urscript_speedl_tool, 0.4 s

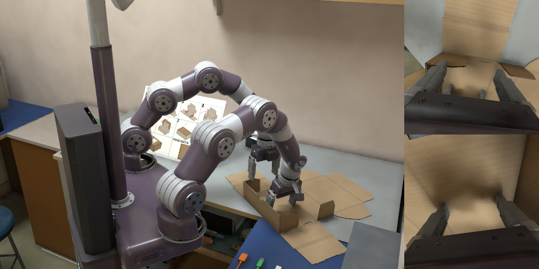R 274 856 1181, -9 98 20, -90 0 -43, 93. L 223 789 1286, -2 100 0, 90 2 43, 92. Camera 874, 0 44 90, 100 1 0

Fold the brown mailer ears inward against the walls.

speedl(in_tool([0.000, 0.000, 0.000, 0.00, 0.00, 0.00]), a=5) # right
rq_move(1) # right
speedl(in_tool([0.000, 0.005, 0.003, 0.00, 0.00, 0.00]), a=5) # left
rq_move(5) # left
